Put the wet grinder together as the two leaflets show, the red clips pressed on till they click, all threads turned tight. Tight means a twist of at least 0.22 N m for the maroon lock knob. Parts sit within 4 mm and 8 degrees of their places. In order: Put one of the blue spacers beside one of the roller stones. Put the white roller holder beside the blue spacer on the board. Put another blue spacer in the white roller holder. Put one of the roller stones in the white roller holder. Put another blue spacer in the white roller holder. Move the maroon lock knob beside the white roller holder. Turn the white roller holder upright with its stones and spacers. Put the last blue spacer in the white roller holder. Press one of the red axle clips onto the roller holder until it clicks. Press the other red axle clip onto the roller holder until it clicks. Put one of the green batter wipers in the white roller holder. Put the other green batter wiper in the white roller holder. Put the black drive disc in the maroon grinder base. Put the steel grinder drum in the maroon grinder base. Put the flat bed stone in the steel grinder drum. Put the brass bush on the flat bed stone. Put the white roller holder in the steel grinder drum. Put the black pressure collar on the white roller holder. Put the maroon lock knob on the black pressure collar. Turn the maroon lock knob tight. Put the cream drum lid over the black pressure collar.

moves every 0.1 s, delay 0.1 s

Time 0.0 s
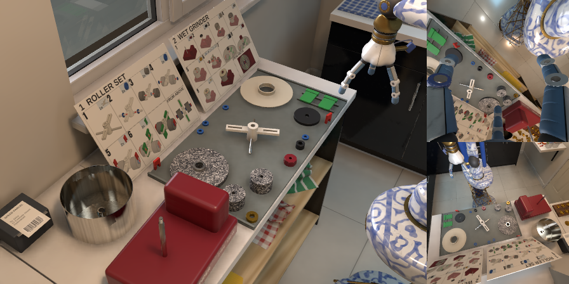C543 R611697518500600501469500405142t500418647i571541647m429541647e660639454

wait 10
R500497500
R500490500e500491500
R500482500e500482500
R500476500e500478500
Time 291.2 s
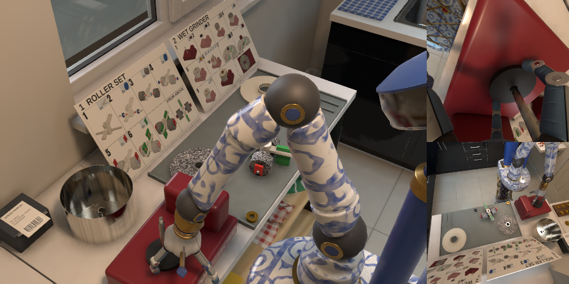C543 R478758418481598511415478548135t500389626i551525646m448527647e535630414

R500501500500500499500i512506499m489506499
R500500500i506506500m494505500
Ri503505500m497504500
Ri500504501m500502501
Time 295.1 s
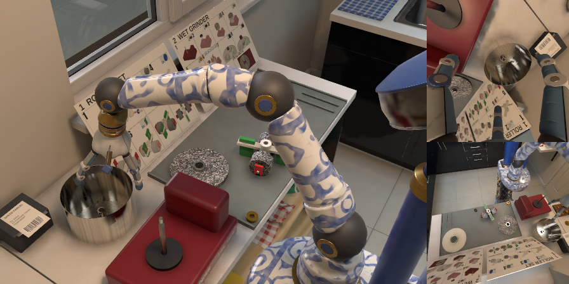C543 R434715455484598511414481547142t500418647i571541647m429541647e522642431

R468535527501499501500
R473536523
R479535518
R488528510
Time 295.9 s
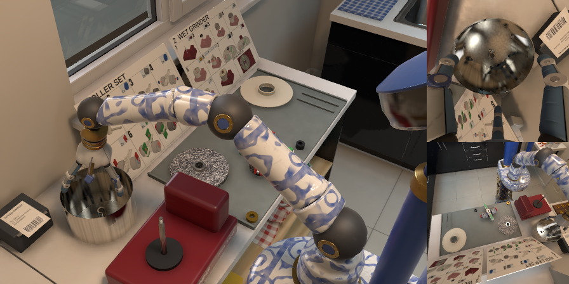C543 R421735467483598511414480546142t500418647i571541647m429541647e509660439

R500500499
hold
hold
hold
R499505502
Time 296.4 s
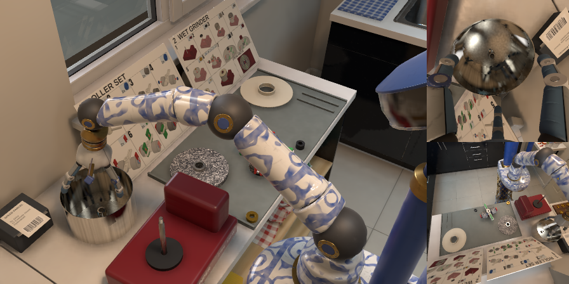C543 R421736466483598511414479546142t500418647i571541647m429541647e509660439

R498513503
R498522503
R499528501
R500530500
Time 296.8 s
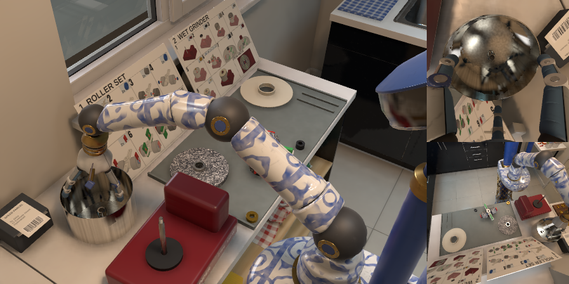C543 R420742467483598511414480546142t500418647i571541647m429541647e507662440

R501528500
R501521500
R501515500
R500509500
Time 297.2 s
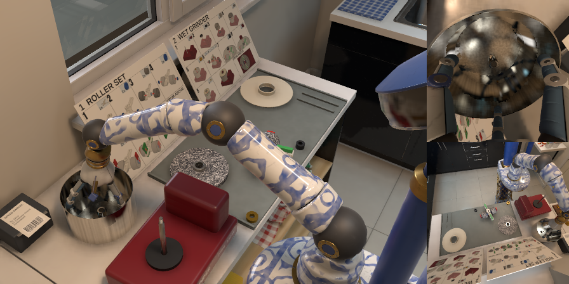C543 R420753467483598511414480546142t500418647i571541647m429541647e505666441

R500504500
hold
hold
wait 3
Rt500495498i504502498m496502498
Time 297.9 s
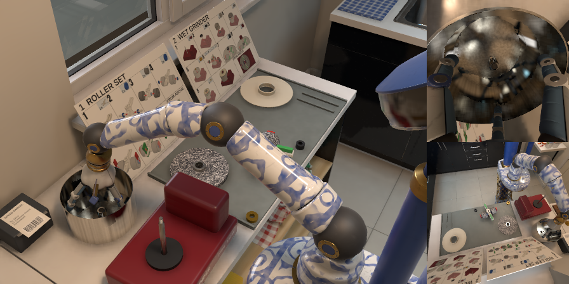C543 R420755467483598511414479546142t500418647i571541647m429541647e505667441

Rt500486492i512507492m488507492
Rt500478485i520511486m480511486
Rt500478483i520512484m479512484
Ri518511486
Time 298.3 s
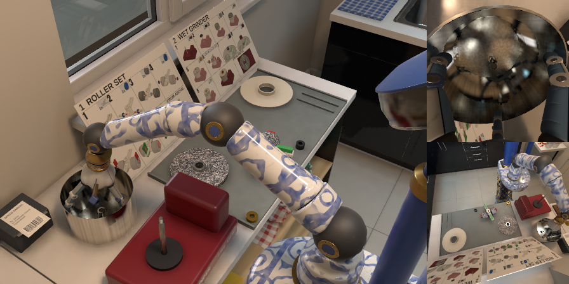C543 R420755468482598511414479546142t500411641i578543643m422544643e505667441

Rt500480485i518513485
Rt500477482i522516481m479515481
Rt500474479i525519477m476518477
Rt500471476i528521473m473520474
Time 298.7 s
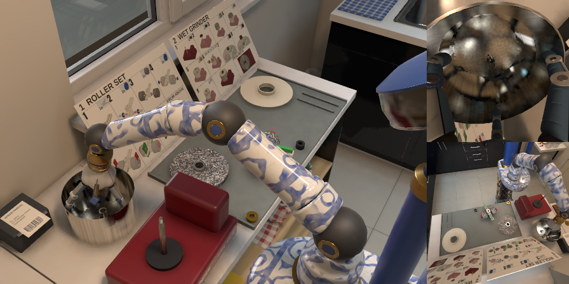C543 R420755468481597512414477546142t500410640i578540643m422541643e506666441

Rt500468473i531524468m470523470
Rt500466469i533526463m468525465
R500500500t500464466i536528457m465527459
R501496500t500463463i538531451m462529453
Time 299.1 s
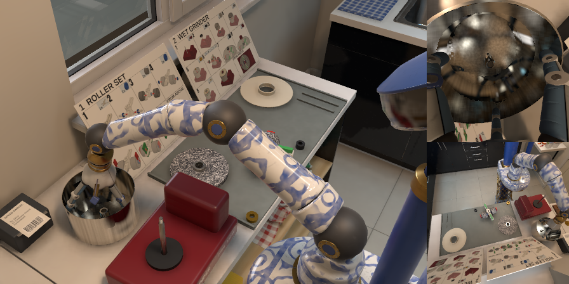C543 R420754467480597513414476546142t500408638i578537645m423539645e506665441

R502488499t500462462i539533447m460530448
R503475498t500463461i539534446m459531445
R505462497t500464462
R506455495i540536444m460533444
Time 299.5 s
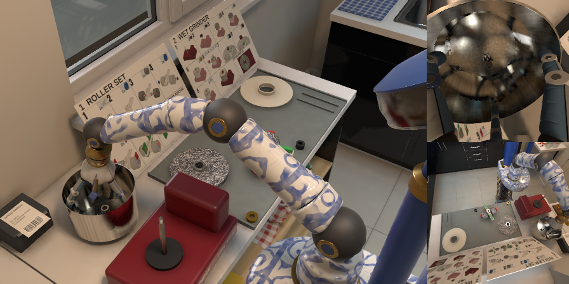C543 R421748467482598512414479546142t500405637i577536645m422537645e507664440

R507453493t500464462
R509451492t500464462i540537443m460534444
R511451490i540537443
R512450489t500464462i540537443m461535444
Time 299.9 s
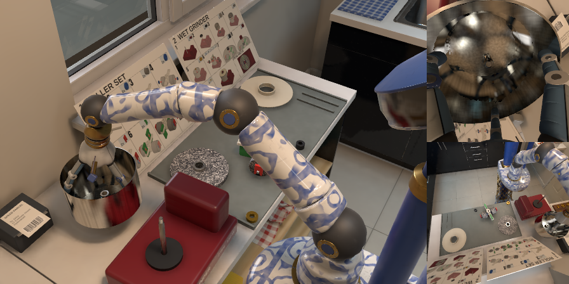C543 R425727464482598511414479546142t500405637i577536646m422537645e513653436

R513450488t500464462i539538443
R514450487t500463461m461535444e517481491
R514450486t500463461i539538443m461536444e516483491
R514451487t500463461e514485490
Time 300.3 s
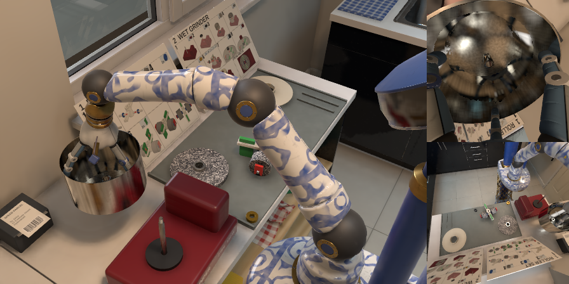C543 R430709459482598511414479546142t500405637i576538646m422537645e519646433

R516453486i540536443m462536444
R521458481t500464461i540536443
R526465475t500464461i540535443m461536444
R531476470t500463461m461536444
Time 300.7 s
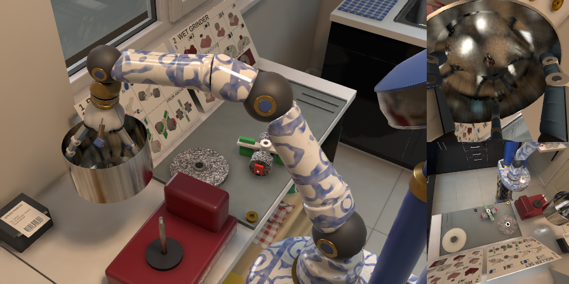C543 R437691452482598511414479546142t500406637i574542645m423538645e526638428

R535485468i541533443m461536444
R537493467t500462460m461536443
R538498466t500463460m460536443
R537503466t500462460m460536443
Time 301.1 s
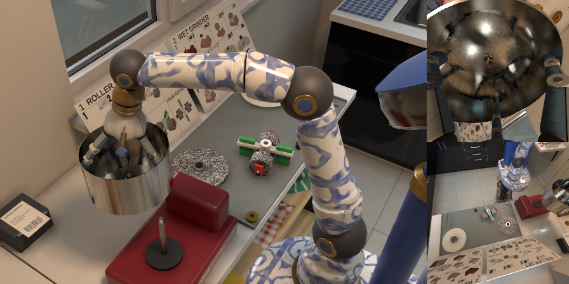C543 R452687438482598512414478546142t500406638i574546645m425540645e541628417

R536506467t500462460i541529444m460536443
R532507471t500462460m460536443
R527507477t500462460
R517508485i541527445
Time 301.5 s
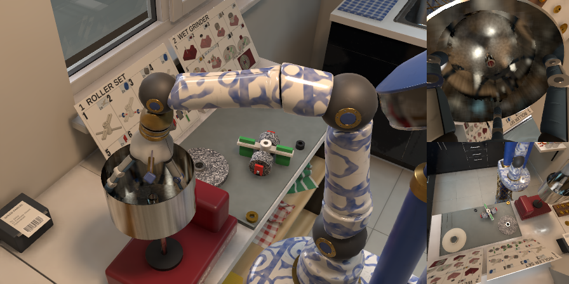C543 R466691425482598512414478546142t500407639i575547644m427542645e555623404

R508509493t500461459i541527445
R503506498t500461459
R501502500t500461459i541526445
R501498500t500461459
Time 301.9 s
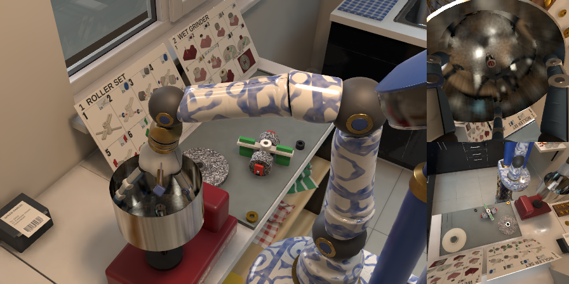C543 R469696422483598512414479546142t500407639i575547643m427542645e559623400

Rt500461459
Rt500461459
Rt500461459i541525445
Rt500461459
Rt500460459
Rt500460459m458534442
Rt500460459i541525446
Rt500461459
Rt500462459
Rt500462459i540525446m457533442
hold
Rt500461460i540525446
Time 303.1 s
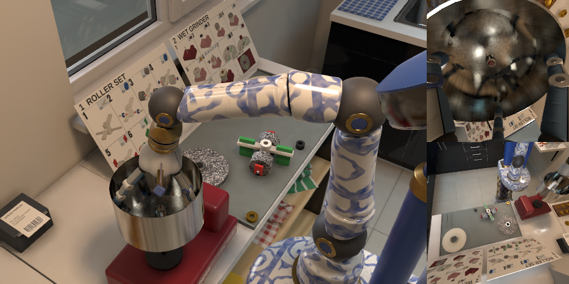C543 R469696422483598512414479546142t500407639i577546643m429543646e559623401

hold
Rm456533442
Rt500462460
Rm456533442
Rt500462460i540525446m456533442
hold
Rt500462460
Ri541525446
Rt500461460
Rm456532442
Rt500462460
Rt500462460
hold
Rt500462460m455532442
Rt500463460m455532442
hold
Rt500463460
Rt500462460
Rt500461460
Rt500461460
Rt500461459i541525446
R501498499500500501500m455531442
R503499499500500502500t500462459
R505500500501500503500t500461459i540525446
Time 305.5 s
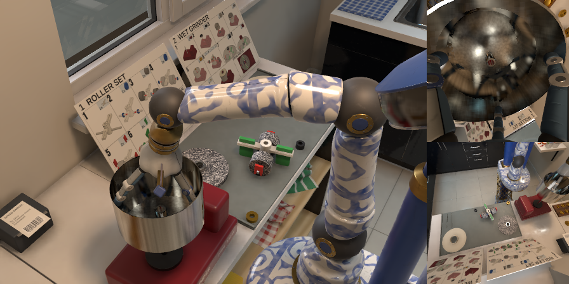C543 R470696422481597512414478546142t500407638i578545643m429542646e560623400

R506500500501500504500
R506500500501500504500t500461459
Rt500462459
Rt500462459
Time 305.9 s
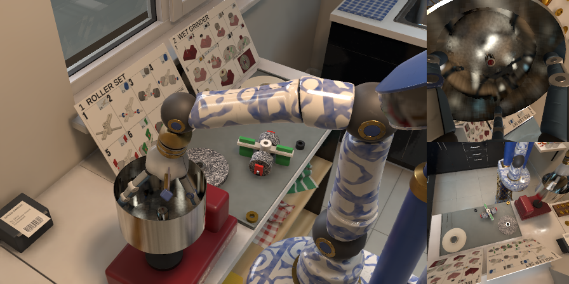C543 R471698422476596513415473546142t500405638i578545643m429542646e563623397

Rt500462459
Rt500462459m454531442
Rt500462459
R501499500t500462459
R501501500
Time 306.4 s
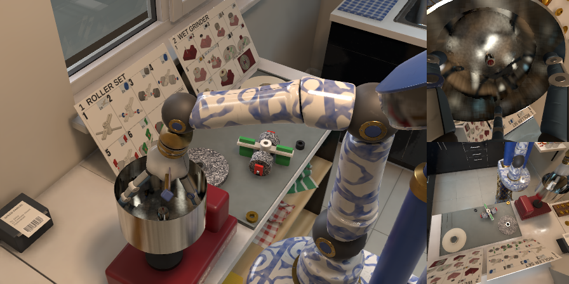C543 R471698422476596513415473545142t500405638i578545643m429542646e564623396

R501501499t500463459
R501501499t500463460
R501501500t500462459
R501501500t500462459
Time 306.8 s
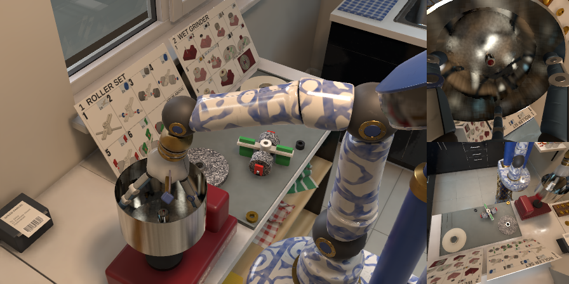C543 R471700422477596513415473545142t500405638i578545643m429542646e563623397

R500501500
R500502500t500463460
Rt500462460
hold
Rt500463460
Rt500464460
Rt500464460
R500505500t500464460
R500510500
